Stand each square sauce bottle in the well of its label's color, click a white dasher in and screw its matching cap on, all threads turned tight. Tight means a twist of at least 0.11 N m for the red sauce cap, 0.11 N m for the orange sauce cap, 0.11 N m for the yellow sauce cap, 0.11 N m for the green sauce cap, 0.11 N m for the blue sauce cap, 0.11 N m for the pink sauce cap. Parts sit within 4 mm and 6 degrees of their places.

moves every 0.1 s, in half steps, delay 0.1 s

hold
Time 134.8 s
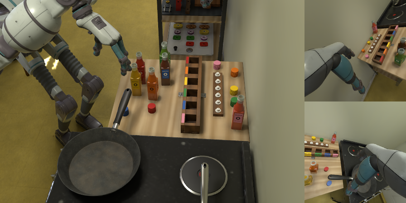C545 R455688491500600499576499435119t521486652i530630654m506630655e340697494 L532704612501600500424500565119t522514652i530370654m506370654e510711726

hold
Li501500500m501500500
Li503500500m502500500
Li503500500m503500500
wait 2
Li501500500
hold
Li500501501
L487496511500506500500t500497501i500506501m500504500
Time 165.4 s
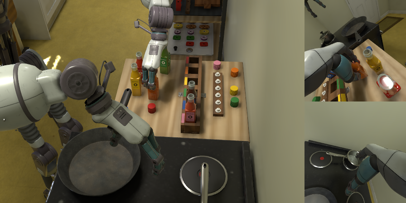C545 R480688394500600500584499445119t521486652i530630654m506630655e344647391 L487745526501600500521500598038t521472653i534415655m509413655e479667660

Lt502480495
Lt502479495i499511498m500511497
Lm500510497
hold
L500496500
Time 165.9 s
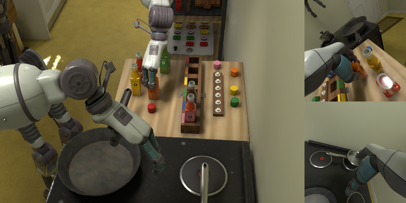C545 R480688394500600500584499445119t521486652i530630654m506630655e344647391 L487745526501600500521500598034t521471653i534416655m509416654e479667660

L502472501
L508444502501498498500
L529422514503496495500
L550420530506494493500
L575444547504494493500
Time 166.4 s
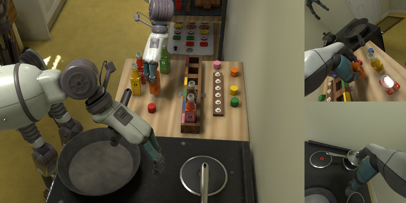C545 R480688394500600500584499445119t521486652i530630654m506630655e344647391 L489735527502600501520499598035t521471653i534416655m509415654e478663662

L589476555504494493500e485478527
L598496559506494493500e486486523
L598498559506494493500e490488516
L594504558506494493500e493492511
L589506555506494493500e493498511
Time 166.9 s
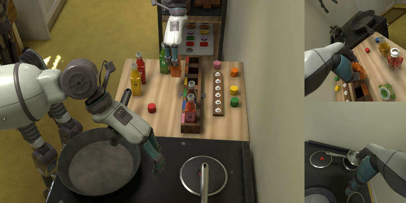C545 R480688394501600500584499445119t521486652i530630654m506630655e344647391 L512728542508600505514493599035t521471653i534416655m509415654e474658668

L571508544504496493500e497498505
L550510530503498495500
L523510514503498497500
L508500502
hold
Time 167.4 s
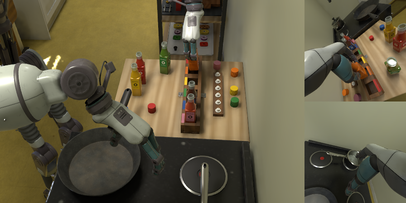C545 R480688394500600500584500445119t521486652i530630654m506630655e344647391 L529731553512599509510490599035t521471653i534416655m509415654e473658669

hold
hold
hold
L497502497
L495506495500498500500
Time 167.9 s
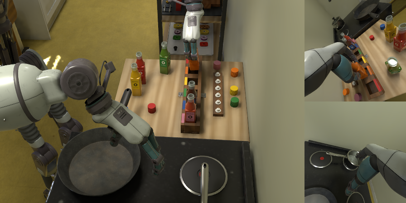C545 R480688394500600500584499445119t521486652i530630654m506630655e344647391 L529730552512599509510489599035t521471653i534416655m509415654e473658669

L495508495
L497508497
L491506495
L487506493
L491506494498500501500
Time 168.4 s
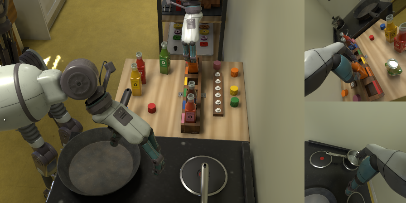C545 R480688394500600500584499445119t521486652i530630654m506630655e344647391 L527733551512599509509489599035t521471653i534416655m509415654e474659669

L499508498497500503500
L509516506494500509500t503479495
L515526512491500512500
L519534515488500513500
L515536512488500513500
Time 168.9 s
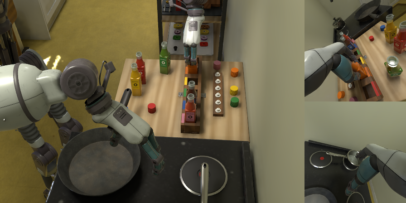C545 R480688394500600500584499445119t521486652i530630654m506630655e344647391 L528738552506600504510495599035t521471653i534416655m509416654e474660669

L511526507
L505516503497500505500
L501506502
hold
hold
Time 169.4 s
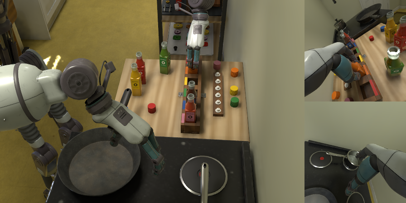C545 R480688394500600500584499445119t521486652i530630654m506630655e344647391 L530743553499600499510501599035t522471653i534416655m509416654e474663668

hold
L500504500t501489498i499506499m500505499
Lt500499500i500501500m500501500
Lt500501500i500499500m500499500
Li500499500
L500504500t501500500i500499500m500499500
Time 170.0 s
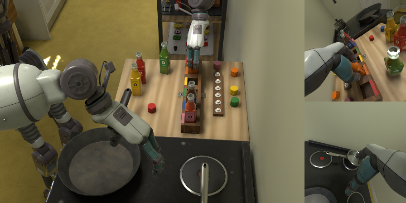C545 R480688394500600500584499445119t521486652i530630654m506630655e344647391 L530743553500600499510501600038t521473653i534415655m509414655e474663668

L500498500t500501500i500499500m500499500
L500466500t500504500i500494500m500494500
L496430501500498500500t500508500i500490500m500491500
L483398508500494500500t500510500i500489500m500489500e482462528
L469390515500486500500t500506500
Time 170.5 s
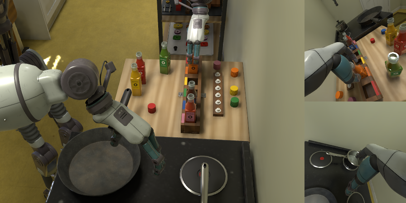C545 R480688394500600500584499445119t521486652i530630654m506630655e344647391 L530734553500600499509501600051t521478653i534407655m510407655e473662669

L462412519500466500500
L457450522499446502500
L455470521500436500500
L453480521500436500500
L451490522500438500500
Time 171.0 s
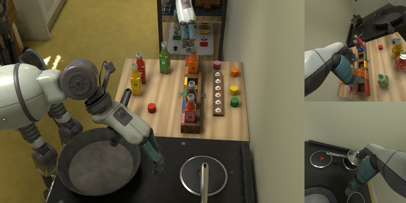C545 R480688394500600500584499445119t521486652i530630654m506630655e344647391 L519716559501600500468501595061t521483653i534402655m510401655e462653683

L448498523500438500500
L448502523500436500500
L446508523500434500500
L450512524502436501500
L459522520502440501500
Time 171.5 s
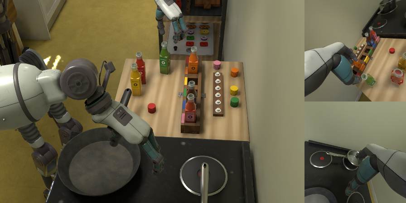C545 R480688394500600500584499445119t521486652i530630654m506630655e344647391 L505717565501600499421501561061t521483653i534402655m510401655e452650691

L472526513500448500500
L486518505500470500500
hold
hold
L500502500
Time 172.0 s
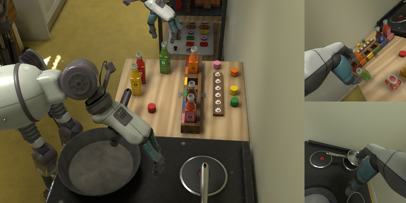C545 R480688394500600500584499445119t521486652i530630654m506630655e344647391 L500720567501600499406501535061t521483653i534402655m510401655e453651690

L500506500t500495500i500503500m500503500
L500524500502500501500t500493500i500506500m500505500
L500544500t500493500m500505500
L500566500i500506500m500505500
L500578500t500496500i500507500m500505500
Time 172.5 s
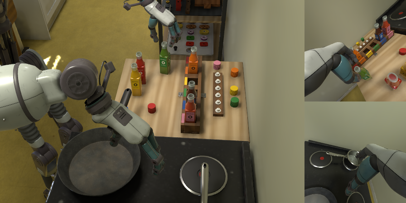C545 R480688394500600500584499445119t521486652i530630654m506630655e344647391 L500727567501600500407501536049t521476653i534407655m509406655e455652689

L499580502i500506500m500505500
L499570502t500496500i500507500m500505500
L498550501t500496500i500507500m500505500
L498532499t500496500i500502500m500505500
Lt500501500m500506500
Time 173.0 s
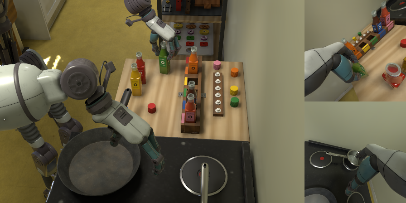C545 R480688394500600500584499445119t521486652i530630654m506630655e344647391 L500744567501600500407501536037t521472653i534415656m509414655e457657687

Lt501494499i499506498m499502499
Lt501486497i499511498m499505498
Lt502477495i499513497m499508497
Lt502477495
Li498513497m500509497
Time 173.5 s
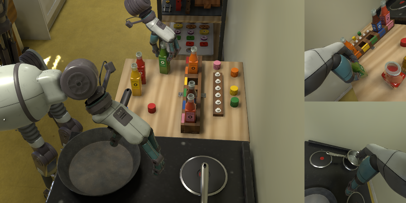C545 R480688394500600500584499445119t521486652i530630654m506630655e344647391 L500745567501600500407501536035t521471653i534417655m509416654e458657686

hold
L500492500
L502466499498498499500
L508436486496494499500
L521418460494490498500e522492481
L534424435494488498500e548502453
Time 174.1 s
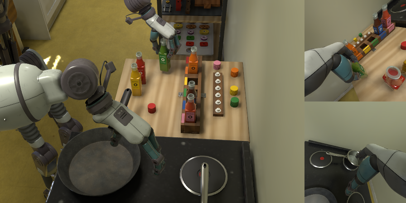C545 R480688394500600500584499445119t521486652i530630654m506630655e344647391 L501739566501600499406502534035t521471653i534417655m509416654e457656687

L547452409495486497500e571516426
L554484397493486496500
L556500391493486494500
L555500393493486494500
L552502396493486494500e561528396
